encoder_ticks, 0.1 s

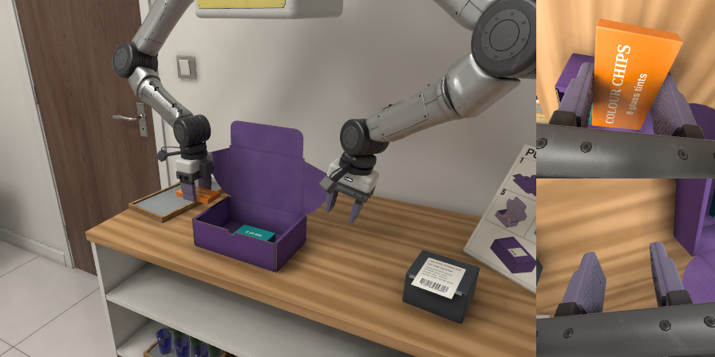R joints -41 58 -52 125 -1 -48 59, -36 -251 174, -5 20 -98, -21 96 21, 45. L joints -22 41 -86 110 -21 -69 17, -108 162 118, 0 0 -100, 98 21 0, 55. Torso joints 728. Base. Camera -735 -672 581, 68 62 -38, 67 -74 -1
1582,2712,1452,3467,2035,1500,2720,45,1794,2511,1068,3297,1805,1260,2241,55,728,0,0,2048

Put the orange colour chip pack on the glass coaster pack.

1582,2713,1452,3468,2035,1500,2720,45,1813,2413,1067,3280,1827,1185,2205,53,727,0,0,2048
